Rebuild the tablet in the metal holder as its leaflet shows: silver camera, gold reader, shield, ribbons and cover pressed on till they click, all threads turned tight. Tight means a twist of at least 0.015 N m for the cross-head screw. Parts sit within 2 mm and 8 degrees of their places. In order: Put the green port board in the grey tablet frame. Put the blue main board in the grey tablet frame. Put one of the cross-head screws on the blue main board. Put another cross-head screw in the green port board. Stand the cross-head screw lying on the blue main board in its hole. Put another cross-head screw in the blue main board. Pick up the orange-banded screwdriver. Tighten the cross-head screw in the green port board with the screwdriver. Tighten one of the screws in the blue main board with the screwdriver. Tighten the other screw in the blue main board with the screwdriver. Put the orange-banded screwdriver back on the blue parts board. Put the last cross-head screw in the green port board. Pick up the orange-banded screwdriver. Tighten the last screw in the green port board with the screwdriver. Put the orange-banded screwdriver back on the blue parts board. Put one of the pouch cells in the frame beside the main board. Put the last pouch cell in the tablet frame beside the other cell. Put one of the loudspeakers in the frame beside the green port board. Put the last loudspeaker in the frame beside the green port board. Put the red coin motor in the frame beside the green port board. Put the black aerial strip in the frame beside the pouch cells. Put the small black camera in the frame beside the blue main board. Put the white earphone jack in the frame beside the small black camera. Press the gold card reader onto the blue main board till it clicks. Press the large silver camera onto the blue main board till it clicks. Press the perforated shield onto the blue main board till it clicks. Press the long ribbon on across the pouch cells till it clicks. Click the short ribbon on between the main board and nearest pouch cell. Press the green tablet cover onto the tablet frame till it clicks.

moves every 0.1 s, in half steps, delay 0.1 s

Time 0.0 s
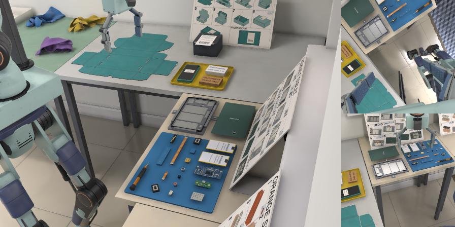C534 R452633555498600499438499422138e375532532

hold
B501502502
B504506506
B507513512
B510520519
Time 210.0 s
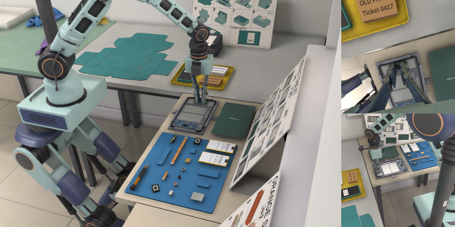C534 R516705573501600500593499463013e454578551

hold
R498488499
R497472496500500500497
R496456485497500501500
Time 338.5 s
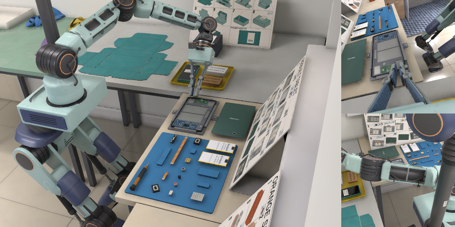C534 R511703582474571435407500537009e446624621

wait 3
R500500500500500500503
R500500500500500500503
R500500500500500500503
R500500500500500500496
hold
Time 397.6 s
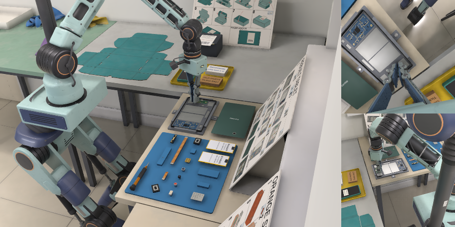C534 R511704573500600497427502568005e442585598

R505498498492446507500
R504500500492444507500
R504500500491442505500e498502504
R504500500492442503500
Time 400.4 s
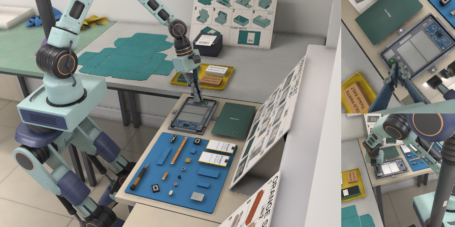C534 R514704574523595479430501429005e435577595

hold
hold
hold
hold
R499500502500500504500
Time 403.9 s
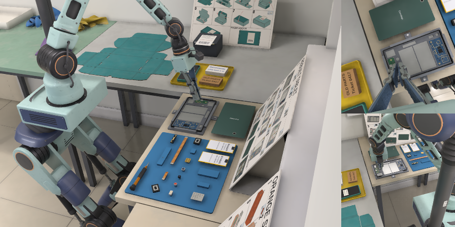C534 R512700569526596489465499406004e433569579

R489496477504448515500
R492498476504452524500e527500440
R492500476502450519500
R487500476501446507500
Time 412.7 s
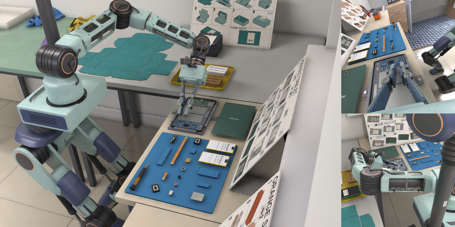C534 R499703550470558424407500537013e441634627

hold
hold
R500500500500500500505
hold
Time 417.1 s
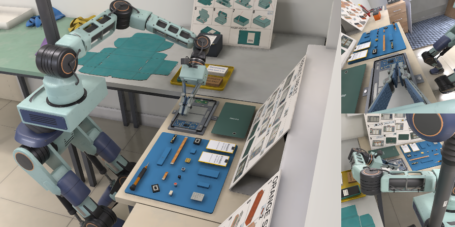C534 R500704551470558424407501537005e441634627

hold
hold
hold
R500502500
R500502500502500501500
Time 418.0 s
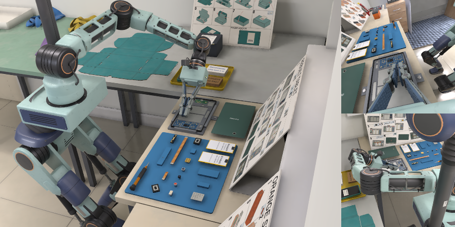C534 R500705551470558424407500537005e441635626

hold
R500504500
R500506500
hold
hold
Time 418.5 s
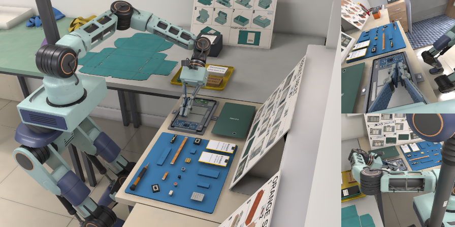C534 R500706551470558424407500537004e442635626

hold
R500502500
R500500500
R500496500
R500490500
R502482505508500497500
R506478512519500494500
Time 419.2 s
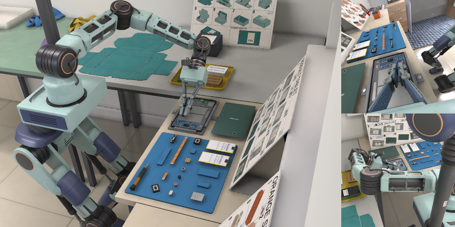C534 R500704551470559425407500537004e441632626

R513478524533502487500
R518482536545502482500
R524488543548502479500
R524494547550502480500
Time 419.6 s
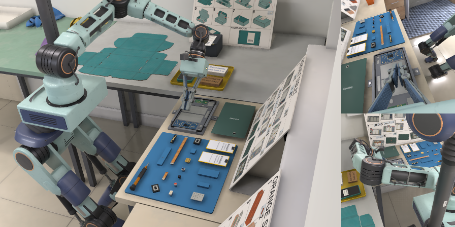C534 R503700557477580444407500538004e440613621

R524500547550502480500
R525504545550502480500
R523510544548502479500e502434450
R522516542545502480500e504444451
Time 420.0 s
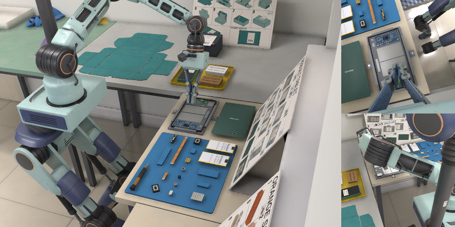C534 R509700567491597478408500539004e440596611

R514518531534502485500
R509518518522500491500
R505512509512500494500
hold
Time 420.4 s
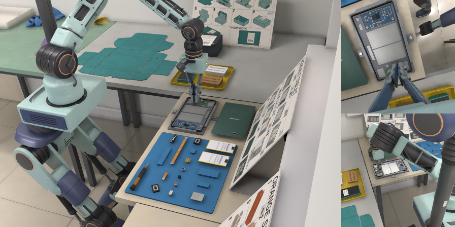C534 R512704573500600500408500540004e442590604

hold
R500500500500504500500
R500500500500506500500
R500502500
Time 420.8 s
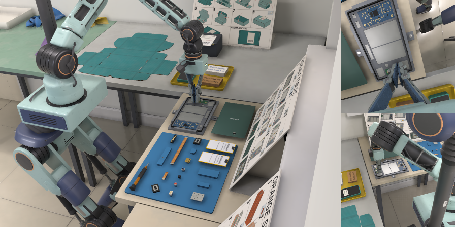C534 R512704573501600501409500542004e442590604

hold
hold
hold
R500502500
R500502500500502500500
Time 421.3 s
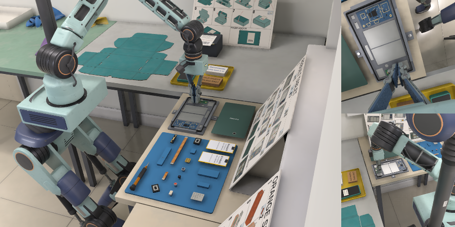C534 R512705573501600501409500542004e442591604

R500502500
R498502499
hold
hold
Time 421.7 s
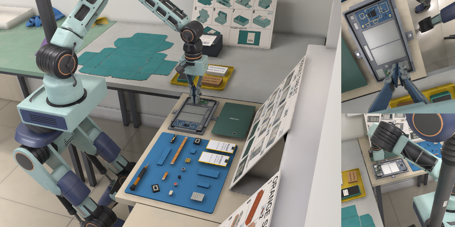C534 R511705573501600501410500543004e442591604

hold
R500500500500504500500
R500500500500508500500
hold
hold
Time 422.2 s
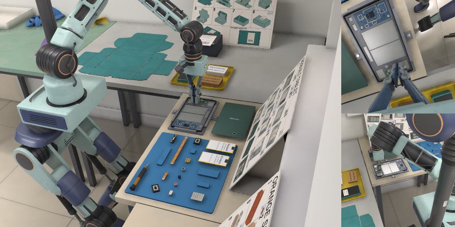C534 R511705573501600501411500546004e442591605

R500502500
hold
hold
hold
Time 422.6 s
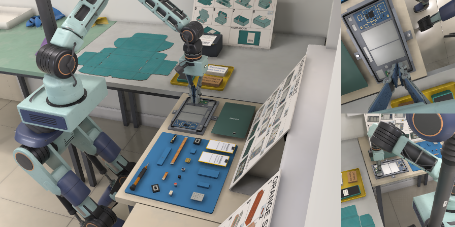C534 R511705573501600501411500546005e442591605

R500496500
R501490498500498500500
R502484492500488500500
R503480486497474501500
R502480472497460501500
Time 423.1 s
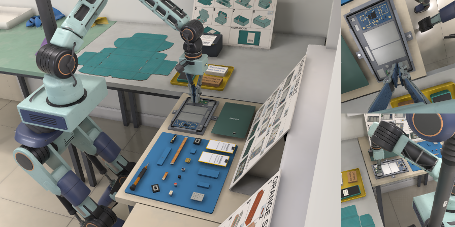C534 R512703572501600500409501541005e441589603

R501486461499450502500
R502490454499446502500e513484469
R502494454498444499500e512486470
R501496456498444499500
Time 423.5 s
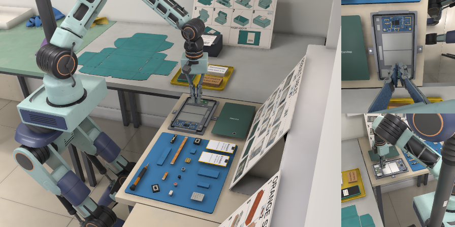C534 R512700563500600499400500504005e444585596

R502496454497444501500
R501498456497444501500
R501500456498446499500
R500502458498446499500
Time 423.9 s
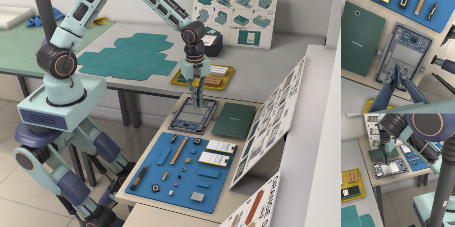C534 R512699553501600497408500462005e446581587

R500502458498444499500
R500504458500444500500e509488464
R500504458501444498500e509490462
R500508460499444497500
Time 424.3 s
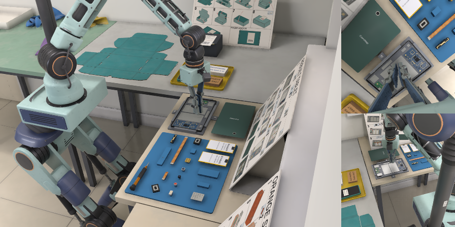C534 R512700544503600498432500427005e448578579

R499510462499446497500
R500514469498456499500
R499518479498470499500
R500512491500484500500
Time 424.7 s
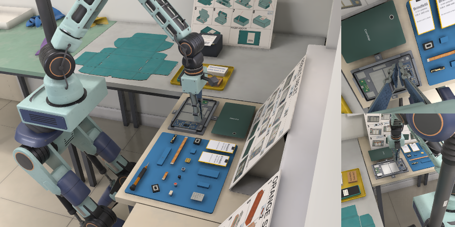C534 R512703536505600498462500407005e450577571

hold
hold
hold
R499502502
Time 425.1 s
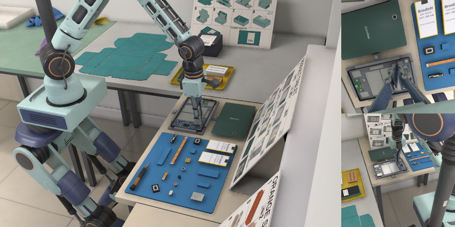C534 R512703536505600499466500406005e450578571

R500504504
R500504504
hold
R500502500
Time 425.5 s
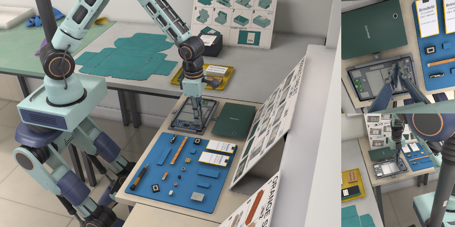C534 R512704536505600499466500406005e450578571

hold
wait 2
R501500498
R500500496
hold
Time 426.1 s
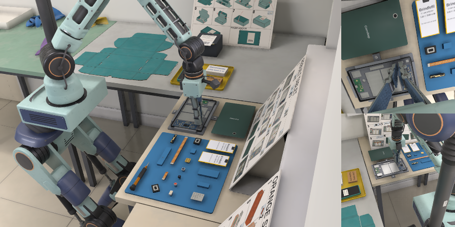C534 R512704536505600499466500406005e451578571

hold
hold
R500500500498500499500
hold
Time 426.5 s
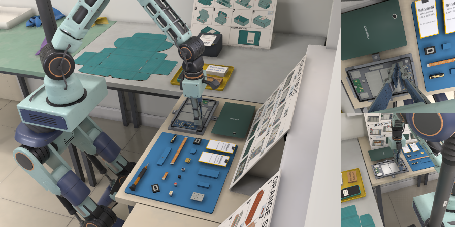C534 R512704536506600498466500406005e451578571

hold
hold
R500500500502502501500
R502500501503506499500
hold
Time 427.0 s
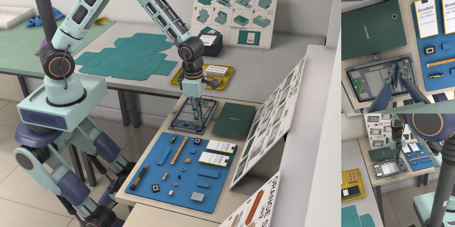C534 R512704536506600499465501406005e451578571

hold
R499500502501500503500
R497500501502500505500
hold
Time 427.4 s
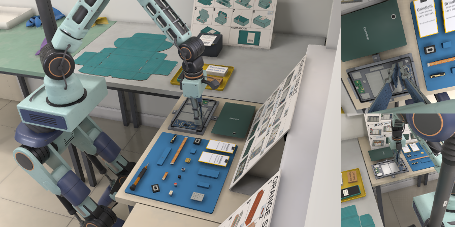C534 R512704536505600499464501407005e451578571

R500502500
hold
hold
hold
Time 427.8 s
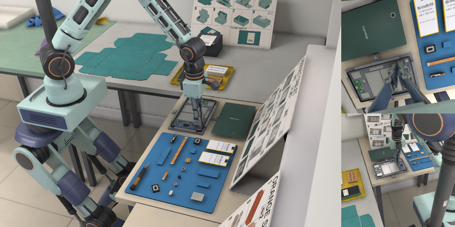C534 R512705536504600500464501407005e452579571

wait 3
R500500500501500498500
hold
hold
R500502500
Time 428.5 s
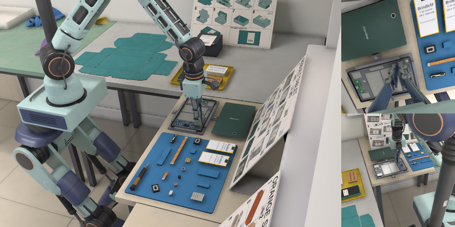C534 R512705536505600500464502407005e451578570

hold
hold
hold
R500500500498500499500
R500500500496500498500
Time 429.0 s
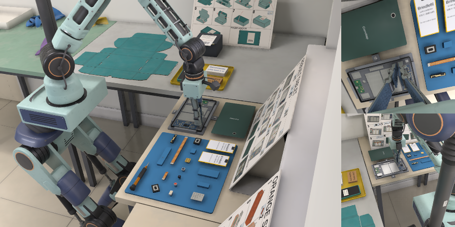C534 R512705536505600500464501407005e451578570

hold
hold
R501500498
hold
hold
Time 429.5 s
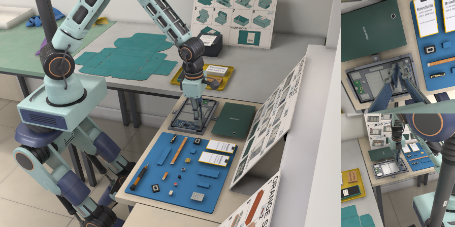C534 R512705536505600498464500407005e451578571

R500504500
R500508500
hold
hold
hold
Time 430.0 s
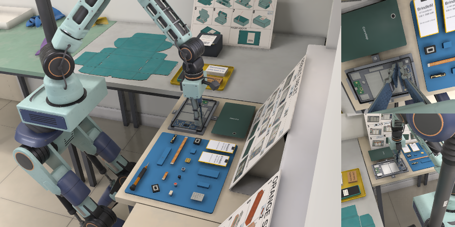C534 R512705536505600499464501407005e451579571

hold
hold
hold
hold
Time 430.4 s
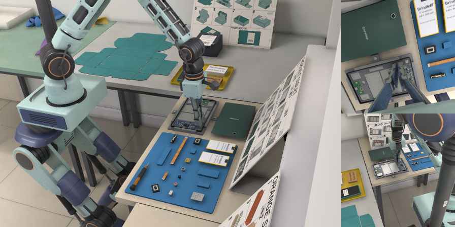C534 R512705536505600499464501407004e451579571

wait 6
R500502500
R500498500
R500496500
R500492500499496497500
R499492502496482489500
R497494505494466484500
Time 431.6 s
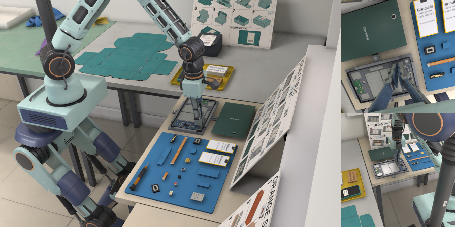C534 R513704536507600498466501406004e449576570

R497496505498454486500
R498498504500448491500
R497498501501448485500e480478450
R496498505502450477500
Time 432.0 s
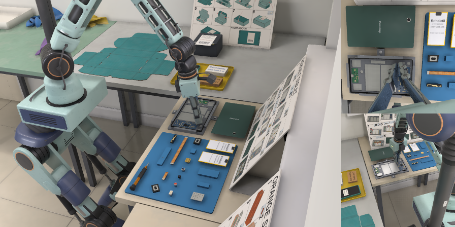C534 R512703537518598501501500400004e444571561

R495498502506458474500
R496498500508466475500e472482411
R494498499509468473500e474490412
R494498499510470474500
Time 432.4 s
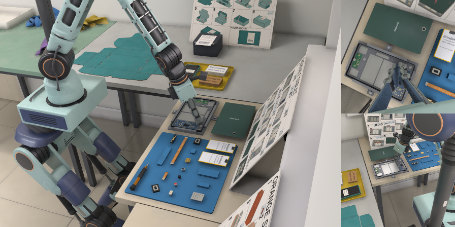C534 R511703537535593512531500405004e438567543

R495500497511470477500
R496500498514468476500
R498498499518462473500
R500498496519456474500e506534419
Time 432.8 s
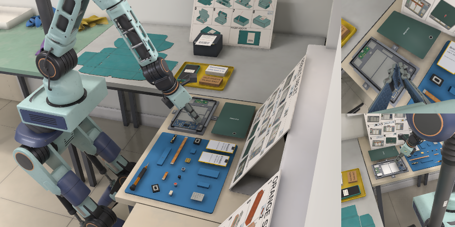C534 R510703537546584529552500415004e435569525

R500500496521452475500
R498502495522450477500
R498502495523450480500
R499504493523452485500
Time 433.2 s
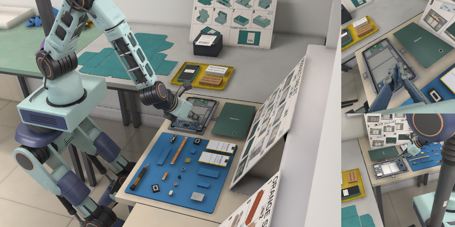C534 R510703535544569558579499439004e440580509

R499506493521460488500
R499506493517472493500
R500502496508486497500
hold
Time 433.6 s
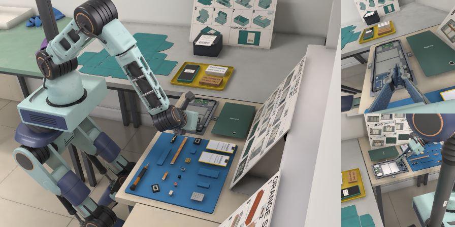C534 R509704534531556577593500462004e445591501

hold
hold
R502502501501502498500
R501504503502502496500
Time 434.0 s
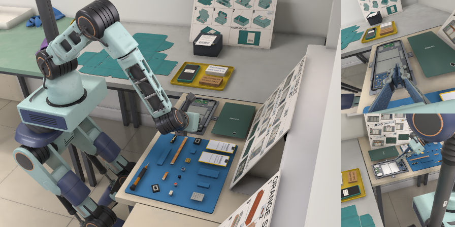C534 R509704534531556577593499463004e445591501

R500504500502502496500
hold
R500500500
hold
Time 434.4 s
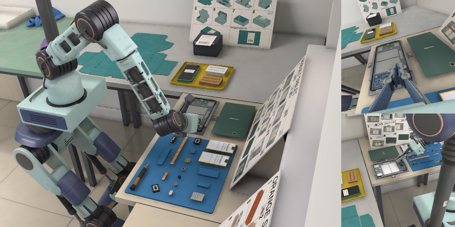C534 R509704534533555577592498462004e445592500

hold
R500500500502498501500
R500502500504498502500
hold
hold
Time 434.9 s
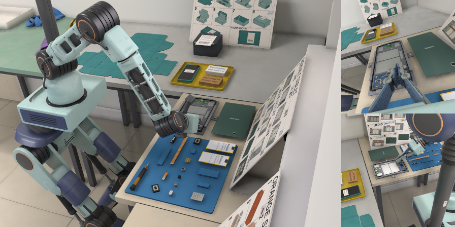C534 R509705534532554578593500463005e445593499

hold
R500496500
R498490499
R495484493
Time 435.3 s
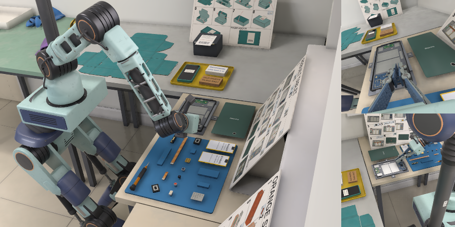C534 R509704534532554578593499463005e445592500

R490482484497500501500
R476482466495500502500
R465484449495500502500e481480502
R452488430494500504500
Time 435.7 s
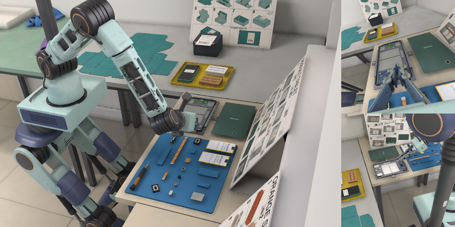C534 R504700527532557576593499462005e441588500

R445494420492498503500
R440496413492498503500
R439500410491500505500
R442504414491500505500
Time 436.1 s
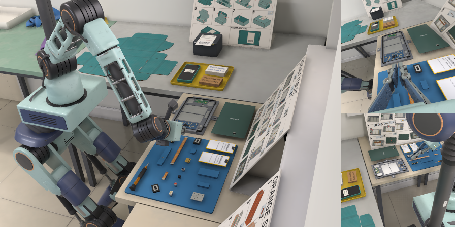C534 R491699508530562572593499462005e435586497

R444508419491500505500
R452512430494498504500e491510482
R461516443495498502500
R474518463495500502500
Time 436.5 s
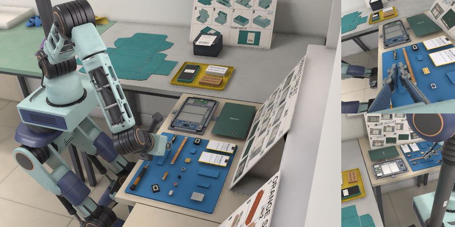C534 R480701493528567569593499463005e431588493

R485518477
R494510490
hold
R500500500
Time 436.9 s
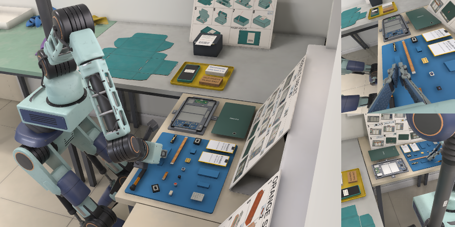C534 R478703489528568568593499463005e431589491

hold
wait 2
R502500501500500500505
R503500499
R504500500
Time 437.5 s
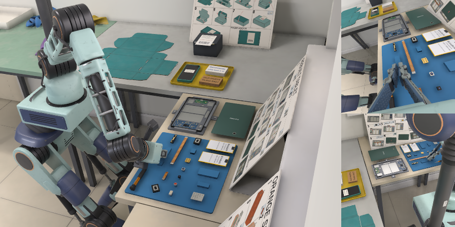C534 R479703489528568568593499463010e431589491

R504502500
hold
hold
hold
R500500500497500501500
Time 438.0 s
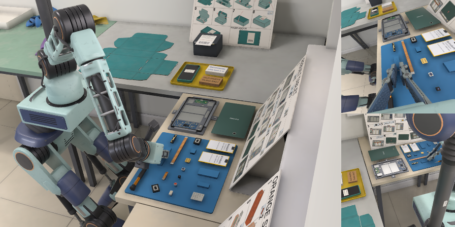C534 R479704489528568568593499463010e431589491

R500502500
R500502500497500501500
R500502500
hold
